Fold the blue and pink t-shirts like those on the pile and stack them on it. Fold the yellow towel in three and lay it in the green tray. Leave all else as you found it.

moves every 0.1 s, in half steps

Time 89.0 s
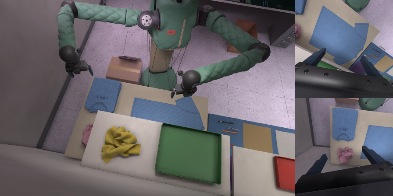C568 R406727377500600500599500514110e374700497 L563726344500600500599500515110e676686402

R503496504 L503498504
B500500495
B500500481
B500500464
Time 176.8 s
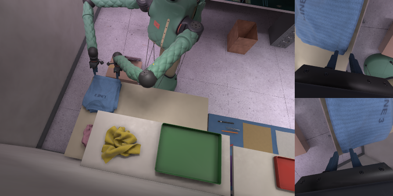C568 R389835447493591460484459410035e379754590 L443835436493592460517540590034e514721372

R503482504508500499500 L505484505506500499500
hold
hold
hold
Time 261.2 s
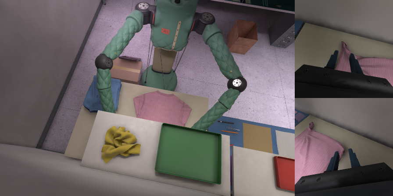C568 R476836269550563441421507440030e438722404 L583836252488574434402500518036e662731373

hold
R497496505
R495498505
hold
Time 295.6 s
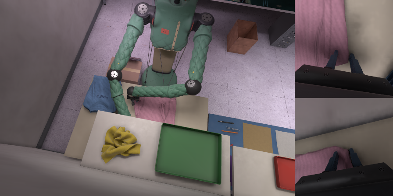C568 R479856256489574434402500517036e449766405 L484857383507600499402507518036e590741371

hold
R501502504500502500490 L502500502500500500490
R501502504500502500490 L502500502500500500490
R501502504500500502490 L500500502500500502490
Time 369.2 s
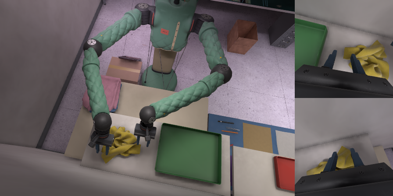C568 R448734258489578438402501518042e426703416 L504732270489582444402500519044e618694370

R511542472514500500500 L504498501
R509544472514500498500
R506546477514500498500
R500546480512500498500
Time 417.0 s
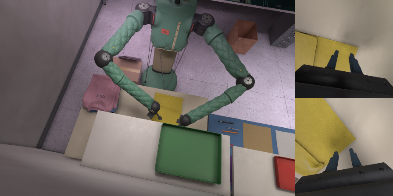C568 R526841341501600495437496422034e438715406 L586842327502599512482512402034e686743384

R496514474508462499500 L493510481494500501500
R494516475508460499500 L493510481494500501500e473508486
R494516477506460501500 L495512481494500501500e471512487
R492518475506460501500 L495512481494500501500e474514488
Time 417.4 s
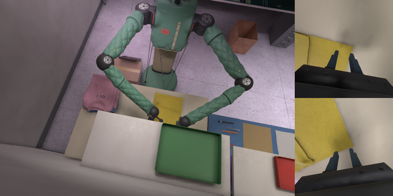C568 R525844336502600500459501409034e440722405 L585845322501600509482509402034e684743382

R494518477506464501500 L495512483494500501500
R493518481506470499500 L495510485
R496510487504478499500 L496506490496500501500
R497504494502488500500 L497502496
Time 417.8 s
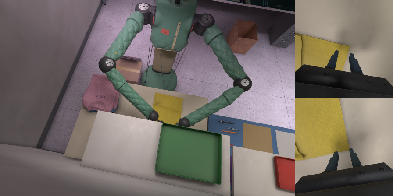C568 R524848331501600505481505402034e442727403 L584848319500600506482506402034e682745382

hold
R498496502
hold
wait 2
R502498502
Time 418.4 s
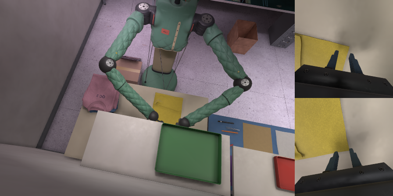C568 R524848331501600505481505402034e443727403 L584848319500600505482505402034e682745382

hold
hold
hold
R500502500 L500504502
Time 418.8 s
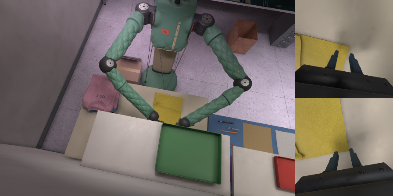C568 R524848331501600505481505402034e443727403 L584848319500600505482505402034e682745382

R502510500 L500510502
R504520499 L500520502
R504526499 L500526502
R502530500 L503530504
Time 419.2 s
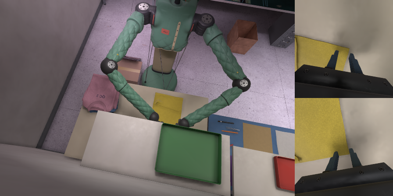C568 R525853330501600505481505402034e445731402 L584853319500600505481505402034e681747382

R500528500 L501528504
R498524502 L498522502
R498516502 L498516502
R498506502
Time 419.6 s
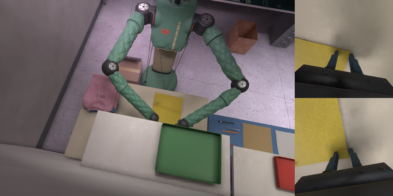C568 R526857330501600505481505402035e446734402 L584857319500600505481505402034e680750382

R499504504500500500497 L501502504
R498504502500500500490
R498504502500500500490 L500502502
hold
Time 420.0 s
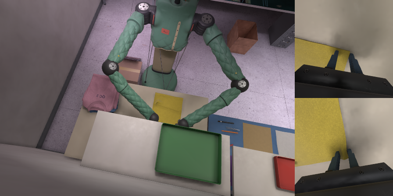C568 R526857330501600506481506402025e446735401 L584857319500600505481505402034e680750382

R498504502498500500509
hold
hold
hold
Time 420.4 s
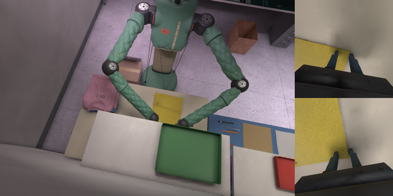C568 R526857330501600505481505402034e446735401 L584857319500600505481505402034e680750382

R499502504500500500466 L500502502500500498490
L500502502500500498490
L500500502500500500490
R498504502 L500500502500500500490
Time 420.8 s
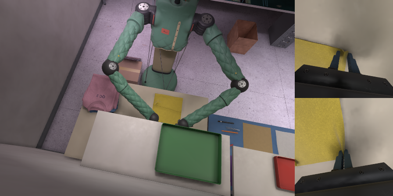C568 R526857330501600506481506402004e446735401 L584858319500600505481505402024e680750382

L500500502500500500490
L500500502500500500490
L500502502500500500493
L500502502500500500493
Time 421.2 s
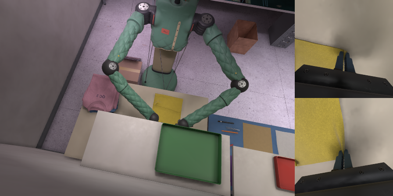C568 R526857330501600506481506402004e446735401 L584858319500600506481506402006e680750382

hold
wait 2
L500502502498500498490
hold
hold
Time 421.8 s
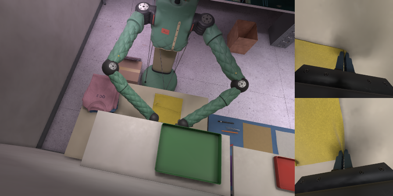C568 R526857330501600506481506402004e446735401 L584857319501600505481505402004e680750382

L500502500500500500500
hold
hold
hold
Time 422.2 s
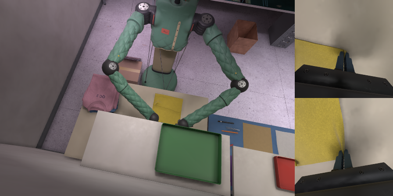C568 R526857330501600506481506402004e446735401 L584858319501600505481506402004e680751382

R499492504496500501500e510498496 L501488504496500501500
R499476508492500501500 L501474508494500501500
R503456516490500502500 L502454514490500502500
R502440524488500502500 L502440524488500502500e521476506
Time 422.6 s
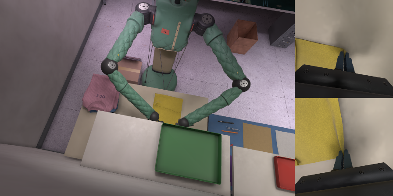C568 R526854331500600502481502402004e445729402 L585854320500600502481502402004e683748383

R503434530486500502500 L503434530486500502500e526472510
R504438536486500502500 L504438536486500502500e526476512
R507448541488500502500 L507446541488500502500e527482514
R506456546489500504500 L508454545488500502500e531484517
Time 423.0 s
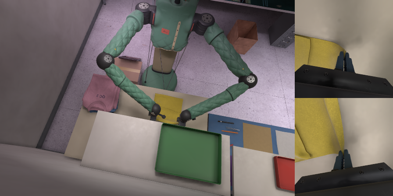C568 R527841338499600492481492402004e440717405 L586841327498600492482492402004e692741387

R507462552489500504500 L509462549488500502500
R510464555488500502500 L509464553488500502500
R510468559490500502500 L510468559490500502500
R511472561490500502500e499478504 L511472561490500502500
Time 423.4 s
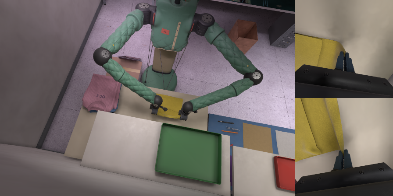C568 R529834349497599484482484403004e437709407 L588834337497599484482484403004e700738392

R509476561490500502500e499478504 L509478561490500502500
R509482563490500502500 L510482559490500502500
R511486563488500502500 L511486561490500502500
R511494563488500502500 L511492561488500502500e522500519
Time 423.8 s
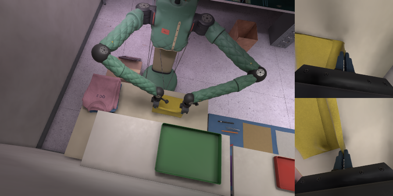C568 R532831362496597477482476405004e436704409 L591831349495597477482477404004e708737398

R511498563490500502500 L509498563488500502500e522504519
R511502565490500502500 L509500565488500502500
R509506565489500504500 L511506563490500500500
R509510565489500504500e510522490 L511508561490500502500
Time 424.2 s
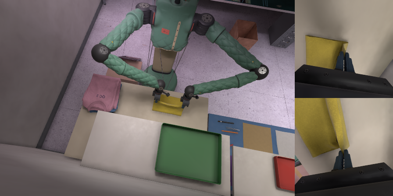C568 R534831375494595469482469407004e436705409 L593831362494595469483469407004e713739403

R511514563488500502500e516522487 L511512561488500502500
R511518561488500502500 L510518559488500502500
R510524557488500502500 L510526557488500502500
R508534556488500502500 L508534556488500502500
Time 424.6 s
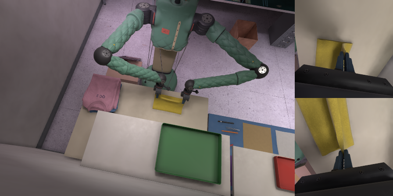C568 R537835387493592462483461409004e439711406 L595835374493592462483461409004e717743408

R506540548486500502500 L506538548486500502500
R505546542484500503500e527560481 L505546542484500503500e501534508
R506550533484500503500e527560481 L506552532484500503500
R504554526484500503500e529564483 L504554526486500502500
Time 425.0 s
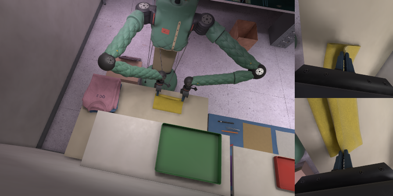C568 R538845395491588453484452414004e443722403 L597845382491588453484452414004e718750410

R501546518488500502500 L503546518488500502500
R498536513492500501500 L500534512490500502500
R499516504 L497514507
R499506504498500500500
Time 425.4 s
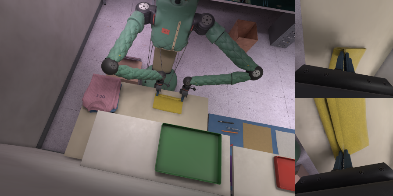C568 R538853397490585448484447416004e446731402 L597852384490585448485447417004e718756411

L498498502
hold
hold
R500494502500500500522 L500496502500500500522
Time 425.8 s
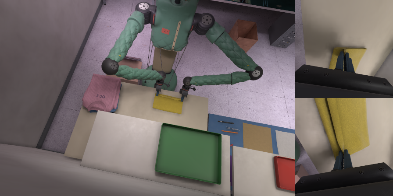C568 R538853398490585448484447417004e446731401 L597853384490585448485447417004e718756411

R501492504 L499494504502500500500
R499490506502500500500 L499490506
R500492510504500499500 L500490510504500499500
R500494512 L500492512
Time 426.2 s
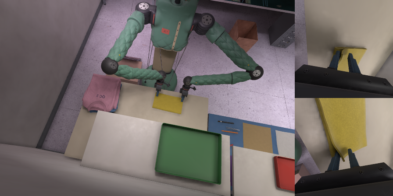C568 R539852399491586450484449416026e446730402 L598851386490586450485449415026e718755412

R500496514502500500500 L500494512502500498500
R500496510502500500500 L502496510502500498500
R500496510502500500500 L502496510
R501498518506500499500 L501496518506500499500
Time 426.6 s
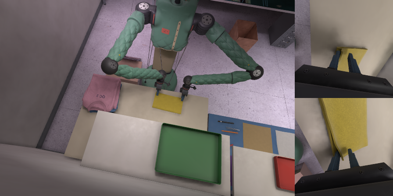C568 R539851401491587451484450415026e445730402 L598851388491587451484450415026e719755412

R505496530514500498500e483514509 L503494530514500498500
R504484534522500496500e459520521 L506484533522500496500
R503472530528500495500 L505472530528500495500
R501460520531500493500 L501458518532500494500
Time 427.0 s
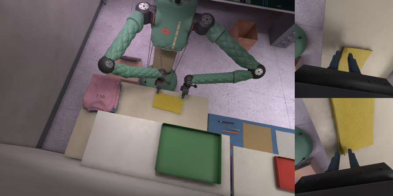C568 R540848407493594466483465408026e439732405 L599848393493594466483465408026e720752412

R500452502531500493500 L496450503532500494500
R496458478525500494500 L493458481526500496500
R493470463520500497500 L488470466519500495500e478468469
R495482472512500498500 L491482471511500496500
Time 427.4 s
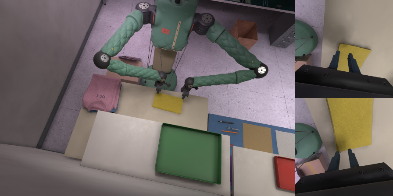C568 R540841402496598482482481403026e434722408 L598840389496598482482481403026e718744409

hold
hold
L499496504
R498498502
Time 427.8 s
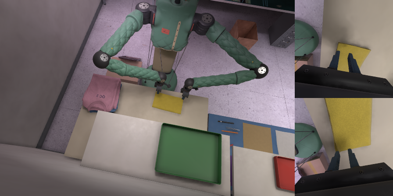C568 R539840401497598483482482403026e434721408 L598840388497598483482482403026e717743408

hold
R496500501 L498500500
R496500501
hold
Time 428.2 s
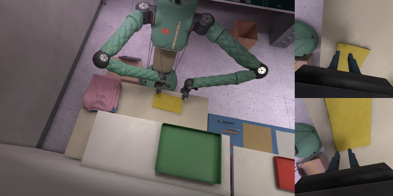C568 R539841401497598483482482403026e433721408 L598840388497598483482482403026e717743407

hold
hold
R495494481506500499524 L493494481506500499524
R490492457512500498500e494482503 L487490458512500498500
R488492443516500497500 L484492444516500497500
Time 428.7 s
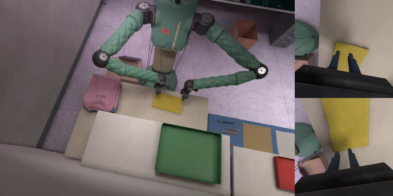C568 R538840397497599486482486403030e432720409 L597840384497599486482486403037e715742405

R488498443516500497500 L484496444516500497500
R488502445515500495500 L484502446516500497500
R488504445513500496500 L485504448514500498500
R487510447514500498500 L487510447514500498500
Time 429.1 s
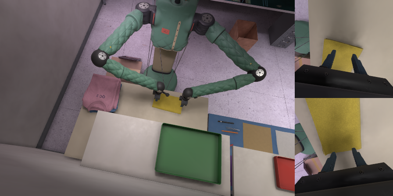C568 R536841385500600498482498402050e431719409 L594841372499600498482498402050e709741400

R489516451514500498500 L487514449512500498500e460504466
R489522451512500498500e511532492 L487520449512500498500
R490524453512500498500e516528489 L488524453512500498500
R491520463510500498500e518530489 L490522463510500498500
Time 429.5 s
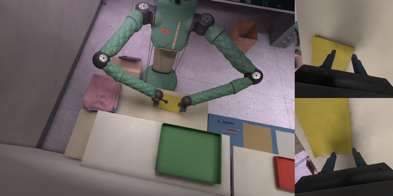C568 R534845374501600507482508402050e433723408 L591845361501600507482507402050e702742394

R494516475e508528490 L494516475506500499500
R496508489502500500500e509524494 L496506489
Re504514497
hold
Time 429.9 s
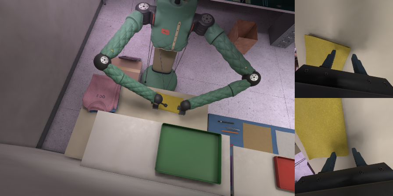C568 R533848370501599511482511402050e434726408 L590848358501599510482510402050e699743392

hold
hold
hold
hold
R500496502
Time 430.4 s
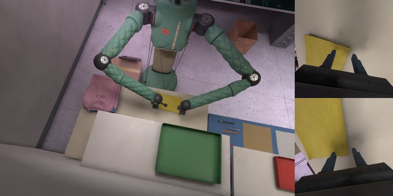C568 R533848370501599510482511402050e434726408 L590848357501599510482510402050e699743392

hold
hold
hold
R501502504500502498504 L497502505502502498504
R501506508502504498500 L495506505
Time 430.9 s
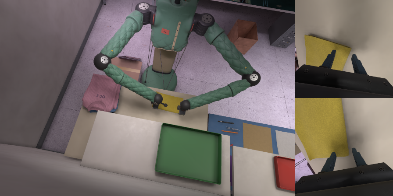C568 R534848371502599510481511402052e434726408 L590848358502599511481511402050e699743392

R504514511504504499500 L491512508504504499500
R506518513504506499500 L493516509504506499500
R506522511504506499500 L493520509504506499500
R501522508502504500500 L495522507502506500500
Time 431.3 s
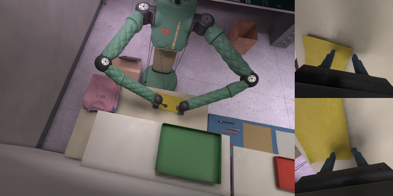C568 R535853372503599513477514404054e434730407 L589852359503599513478513403054e697745391

R499522504 L497524505
R498520502 L498522502
R498518502 L500516502
R498512502e513516494 L500512502
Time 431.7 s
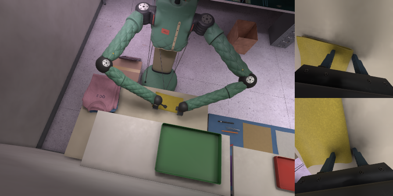C568 R535857372503599514477514404054e435733407 L589857359503599513476514404054e695748390

R498506502e511508494
Re508514497
hold
hold
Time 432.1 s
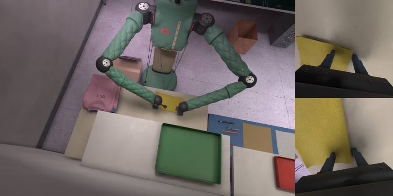C568 R535857372503599514477514404054e436733407 L589857359503599514476514404054e695748390

R498506502500500500460 L498502502500500500460
R500506502500500500460 L500502502500500500460
R500506502500500500460 L500502502500500500460
R498504502500500500490
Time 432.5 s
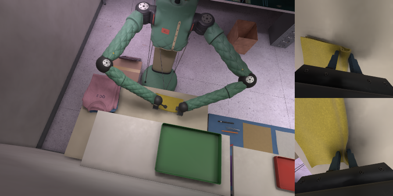C568 R535856373503599514477515404016e436733407 L589857359503599514476515404021e695748390

R496506503498500500490 L498504502498500498490
R496508503498500500492 L500506500498500498491
R499506504498500500490 L500504500498500500491
R496506503498500500490 L500506502498498500490
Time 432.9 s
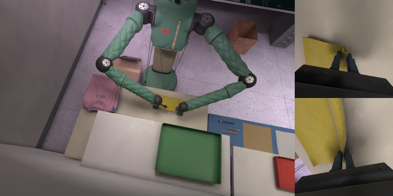C568 R535856372503599514476514404021e435733407 L589857359503599514476514404016e695748390

R496510503498500500495 L501504504498498500490
R499506504500500500490 L500504502498500500492
R499506504500500500490 L500506502498500500492
R496510503498500500495 L500506502500500500492
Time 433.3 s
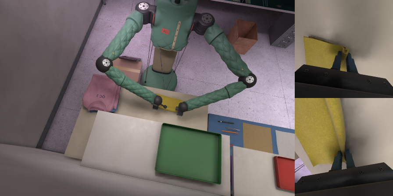C568 R535856372504599514476515404013e435733407 L589857359503599514477514404016e695748390

R497508505498500500494
R497508505498500502494
hold
L500506502498500500493
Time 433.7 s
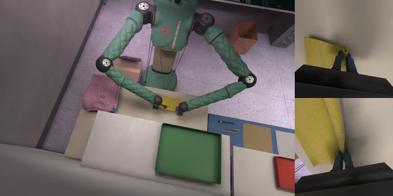C568 R535856372503599514476514404008e436733407 L589857359503599515477515404013e695748390

L500506502498500500493
L500506502498500500493
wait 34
R499492506498498500500 L501488504496500501500
R499472508 L501470506494500501500
